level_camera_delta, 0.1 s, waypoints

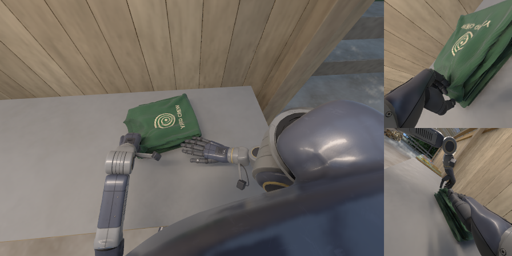R 39 606 218, -45 88 14, -84 -47 26, 28, tips 55 104 74, 26 140 101, 4 153 102, -17 145 97, -40 123 85. L -247 601 267, -22 97 8, 8 10 -99, 20, tips 15 -27 124, 21 -64 126, 3 -60 125, -13 -63 121, -27 -66 109. Base. Head -28 58. Camera 688, 0 85 53, 100 0 0

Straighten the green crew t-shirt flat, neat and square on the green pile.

R500500499500501500499t501500501i501503496m500499501r500500500l500501500 L498484500500500499501t500498500i500500500m501495501r500500500l500499500 B500500500 E500500
